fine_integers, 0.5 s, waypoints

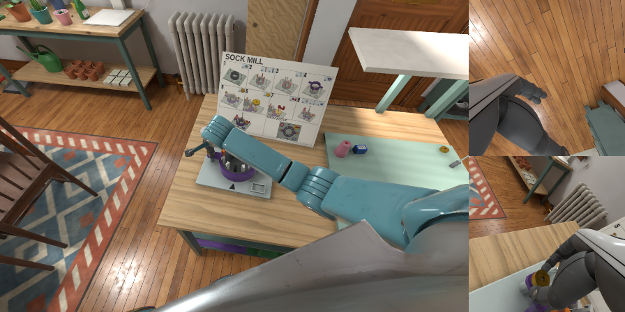R 553 -102 857, -1 1 -100, 100 -6 -1, 16, tips 16 25 124, 15 67 125, 6 45 69. L -259 381 640, -95 20 -25, -27 -9 96, 96, tips 15 12 123, 21 -106 124, 4 -106 125. Base. Head -21 54. Camera 113 -26 1427, 55 -21 -81, -36 -93 0
55346,-10176,85672,-22797,-21439,18,1587,1569,2468,12392,1536,6652,12530,629,4458,6908,-25854,38109,64025,13969,-14922,-13069,9600,1521,1198,12310,2118,-10567,12424,410,-10621,12529,0,0,0,-3641,9422

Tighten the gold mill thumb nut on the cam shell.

55347,-10182,85687,-22802,-21430,25,503,8,3294,12412,3069,5796,12555,626,4451,6824,-25854,38108,64024,13969,-14922,-13069,9600,1521,1198,12310,2118,-10567,12424,410,-10621,12529,-1,-2,0,-3636,9421
